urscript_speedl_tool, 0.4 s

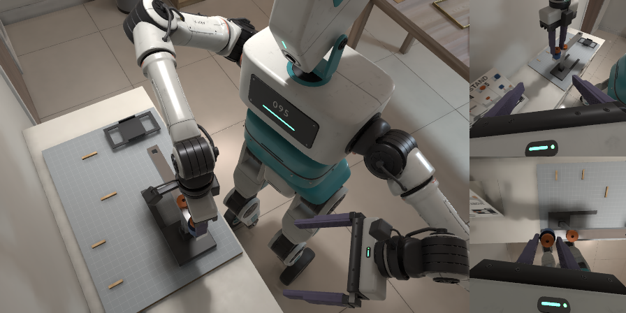R -37 801 343, 0 100 0, -36 0 93, 45. L 163 716 233, -71 67 20, 23 -5 97, 128. Base. Camera 1095, 5 84 54, 100 -6 0

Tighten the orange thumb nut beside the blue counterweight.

speedl(in_tool([0.000, 0.000, 0.001, 0.00, 0.00, -2.00]), a=5) # right
rq_move(165) # right
speedl(in_tool([0.000, 0.000, 0.000, 0.00, 0.00, 0.00]), a=5) # left
rq_move(0) # left
set_base([0.000, 0.000, 0.000])
